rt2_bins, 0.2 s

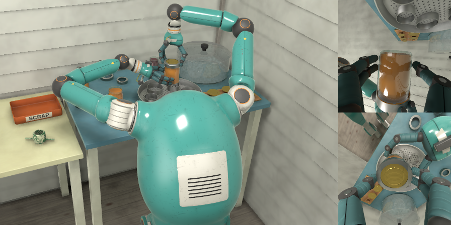R 452 -51 274, 1 -1 -100, 63 78 0, 69, tips 0 -44 145, 12 42 146, -12 41 147. L 452 -38 195, -10 -93 -35, 99 -11 -1, 74, tips 0 48 145, 12 -43 146, -12 -43 146. Base. Camera -1106 391 1058, 80 -23 -55, -24 -97 5

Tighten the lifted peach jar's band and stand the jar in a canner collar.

0 128 128 127 128 128 127 145 128 128 128 128 128 128 128 128 128 129 152 133 128 128 128 67 128 133 128 128 120 128 128 120 128 128 128 128
